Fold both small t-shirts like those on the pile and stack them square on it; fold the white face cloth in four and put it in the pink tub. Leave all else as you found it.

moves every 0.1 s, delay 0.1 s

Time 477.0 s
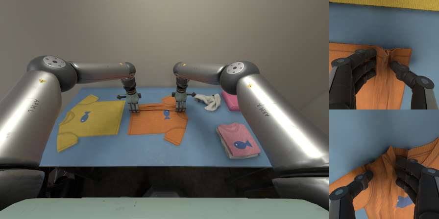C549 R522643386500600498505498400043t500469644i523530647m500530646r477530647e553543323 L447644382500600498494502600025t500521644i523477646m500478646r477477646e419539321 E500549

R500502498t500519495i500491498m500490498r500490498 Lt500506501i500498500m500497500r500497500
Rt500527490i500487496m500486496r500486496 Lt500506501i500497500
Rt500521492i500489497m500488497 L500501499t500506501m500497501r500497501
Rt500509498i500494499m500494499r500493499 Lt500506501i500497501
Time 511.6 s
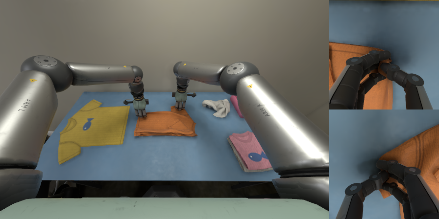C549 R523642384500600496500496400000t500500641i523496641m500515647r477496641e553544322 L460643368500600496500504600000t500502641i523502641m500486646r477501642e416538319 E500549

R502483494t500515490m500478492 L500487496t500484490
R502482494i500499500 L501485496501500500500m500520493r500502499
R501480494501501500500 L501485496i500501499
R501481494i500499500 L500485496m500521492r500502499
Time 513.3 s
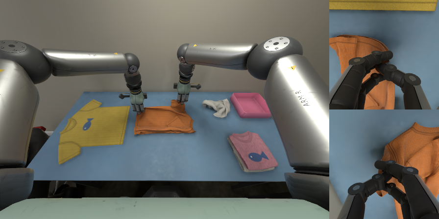C549 R524621379500600500499500400000t500504639i523493641m500517649r477493641e565528319 L460627364499600500500500600000t500496639i523506640m500484649r477504641e410528316 E500549

Rm500474490 Lt500486491m500524491
Rt500514490r500498499
Lm500524490
Ri500499499 Li500501500m500525490
Lt500485490
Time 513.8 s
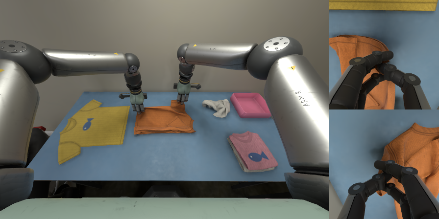C549 R524621379500600500499500400000t500505639i523492640m500517649r477491640e565528320 L460627364499600500500500600000t500496640i523507641m500484649r477505641e410528316 E500549

Rm500473489
Lr500503499
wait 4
R501494496 L500495497
R501489493 L500492495
R500485490 L501488493
R500483488 L501486492501500499500
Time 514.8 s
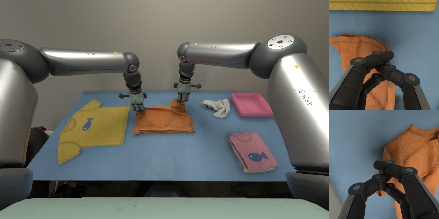C549 R524619378500600500499500400000t500505639i523492640m500517649r477491640e566526319 L460626363499600500500500600000t500496640i523507640m500484649r477505641e410528315 E500549

R500480486e506485494 L500484491
R500478485e505479492 L500483490e499485494
R500476484e506479491 L500481489e502479493
R501474482e507482491 L501480488e500482493
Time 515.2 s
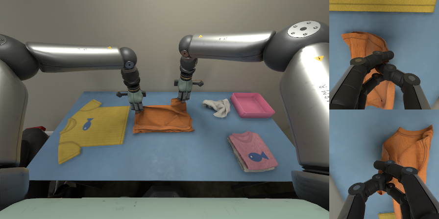C549 R524611372500600500499500400000t500505639i523492640m500517649r477491640e570519316 L460619360500600500500500600000t500496640i523507640m500484649r477506641e407523313 E500549

R501472481e506478489 L501479487
R500472481499499501500e505477488 L500478487
R500470481e506479488 L500477487e498484492
R500471480500500500500e504479487 L500478486e500481490
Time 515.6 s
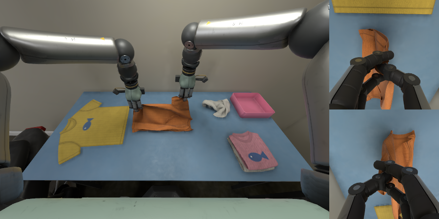C549 R524599365500600500500500400000t500505639i523492640m500517649r477491640e574509311 L460610355500600501500499600000t500496640i523507640m500484649r477506641e405515309 E500549

R500471480e503476484 L501477486e499483490
R500471479e503479485 L501477486e497486491
R500472479 L500478486e498484489
R500474481e503483486 L500479486e500481488
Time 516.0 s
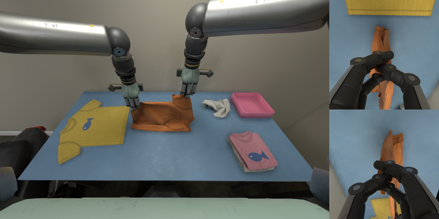C549 R524586357500600501500501400000t500505639i523492640m500517649r477491640e577499304 L460600349500600501500499600000t500496640i523507640m500484649r477506641e403507304 E500549

R500476482e501480484 L500480486e499484489
R500477481e502483485 L500481486e497489491
R500478481e503487486 L500482485e497491491
R500479481e502486484 L501482485e499487488
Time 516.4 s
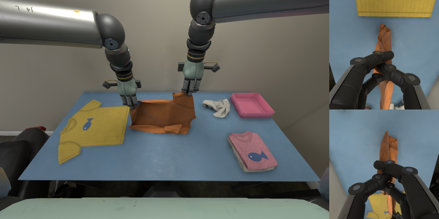C549 R524576349500600500500500400000t500505639i523492640m500517649r477491640e579491297 L460592344500600501500499600000t500496640i523507640m500484649r477506641e402501299 E500549

R500479480e500484482 L501482485e500483485
R501478479e502485483 L500481483e498485486
R501479479e504489485 L500480481e496490488
R500479479 L501480481e495492488
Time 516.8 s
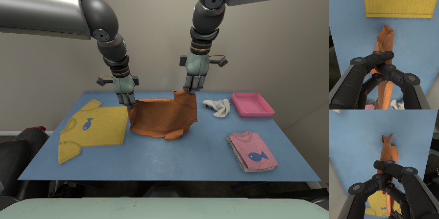C549 R524567341500600500500500400000t500505639i523492640m500517649r477491640e581484289 L460584337500600501500499600000t500496640i523507640m500484649r477506641e401494293 E500549

R500479478 L500481481e495491487
R500479478 L500481481e497487484
R500478477e503490483 L501481480e499484481
R501479477e501486477 L501481479e498487482
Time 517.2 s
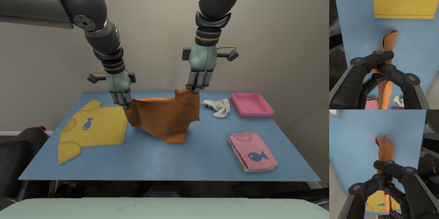C549 R524558332500600500500500400000t500505639i523492640m500517649r477491640e583480282 L460576329500600501500499600000t500496640i523507640m500484649r477506641e399489286 E500549

R501480478e501487478 L500481480e496491485
R500481478500499500500e502491482 L500482480e495494487
R499481480 L500483481e495495487
R500482480 L501483482e496495487
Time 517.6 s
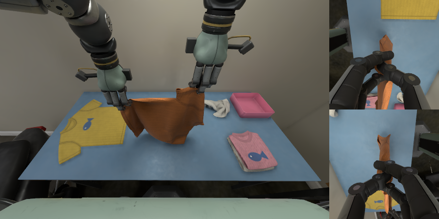C549 R524549322500600501500501400000t500505639i523492640m500517649r477491640e585475273 L460568321500600501500499600000t500496640i523507640m500484649r477506641e397485279 E500549

R501483480499500500500 L501484482e496495488
R501483481 L500484482e496495489
R500484483 L500485484e497495489
R500487484 L500487486
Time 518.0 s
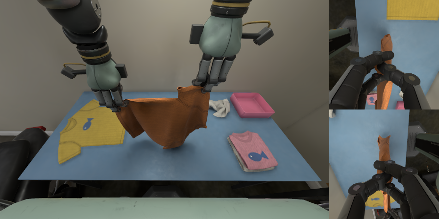C549 R524541314500600500500500400000t500505639i523492640m500517649r477491640e586472266 L460560313500600501500499600000t500496640i523507640m500484649r477506641e395482273 E500549

R500488485 L501489487
R500489487 L501490488
R500491489 L500491490
R500493492 L500493492500500499500
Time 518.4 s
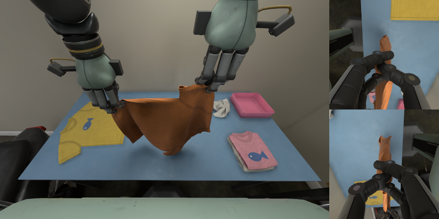C549 R524536308500600500500500400000t500505639i523492640m500517649r477491640e586470261 L460555308500600500500500600000t500496640i523507640m500484649r477506641e394481269 E500549

R501496495 L500496495
hold
hold
hold
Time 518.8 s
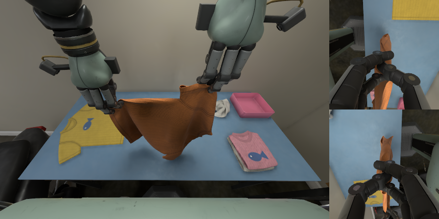C549 R524534306500600500500500400000t500505639i523492640m500517649r477491640e586470259 L460554306501600500500500600000t500496640i523507640m500484649r477506641e393481267 E500549

R500499499
hold
hold
hold
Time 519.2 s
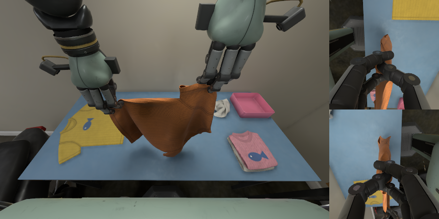C549 R524534306500600500500500400000t500505639i523492640m500517649r477491640e586470259 L460554306501600500500500600000t500496640i523507640m500484649r477506641e393481267 E500549

hold
hold
hold
hold
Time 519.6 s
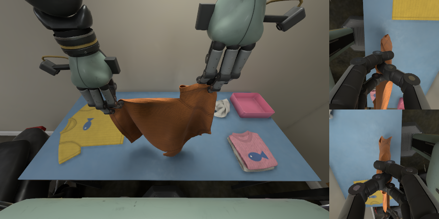C549 R524534306500600500500500400000t500505639i523492640m500517649r477491640e586470259 L460554306501600500500500600000t500496640i523507640m500484649r477506641e393481267 E500549

hold
hold
hold
hold
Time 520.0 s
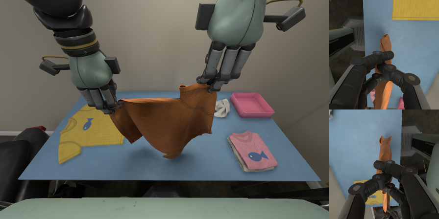C549 R524534306500600500500500400000t500505639i523492640m500517649r477491640e586470259 L460554306501600500500500600000t500496640i523507640m500484649r477506641e393481267 E500549

hold
hold
hold
hold
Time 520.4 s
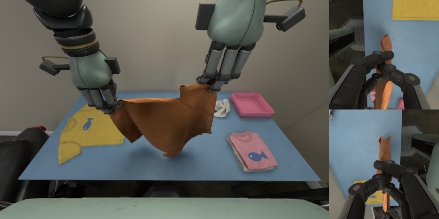C549 R524534306500600500500500400000t500505639i523492640m500517649r477491640e586470259 L460554306501600500500500600000t500496640i523507640m500484649r477506641e393481267 E500549

hold
R501501502 L501501502
R501503505 L500503506
R500505509 L500504509
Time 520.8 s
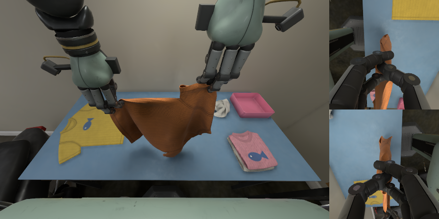C549 R524535307500600500500500400000t500505639i523492640m500517649r477491640e586470260 L460554307500600500500500600000t500496640i523507640m500484649r477506641e393481268 E500549

R500506512 L500505511
R500507513 L500507513500499501500
R501507514 L500508514
R501508514501500500500 L500508514500500500500
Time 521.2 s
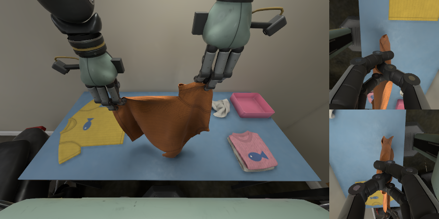C549 R524538313500600500500500400000t500505639i523492640m500517649r477491640e585471263 L460557313500600500499500600000t500496640i523507640m500484649r477506641e395481271 E500549

R501509515 L500508514
R500510515502500500500 L500509514501500500500e505501508
R500511515 L500510514502500500500
R501512515503500500500 L500512514503500500500
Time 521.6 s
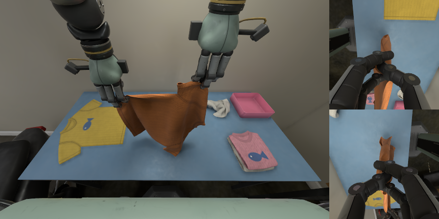C549 R524542320500600501500501400000t500505639i523492640m500517649r477491640e584472268 L460562320500600501500499600000t500496640i523507640m500484649r477506641e397482275 E500549

R501513516503500500500 L500513515
R500515516503501500500e499505511 L500514515502500500500
R500517518503500500500e499506511 L500516516503500500500
R501517518503500500500e499507513 L500517516
